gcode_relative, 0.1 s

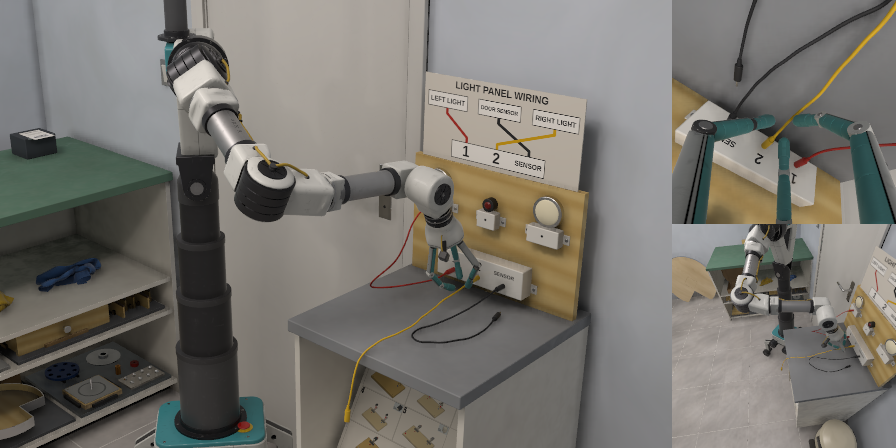R 592 -328 68, 33 32 -89, -72 69 -2, 26, tips 0 -19 200, 17 10 199, -17 10 200. Base. Camera 101 -2185 927, 10 93 -35, 99 -11 0

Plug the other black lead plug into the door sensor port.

G91 G1 X0.0 Y-2.9 Z3.9 A-2.8 B2.6 C0.4 S26.5
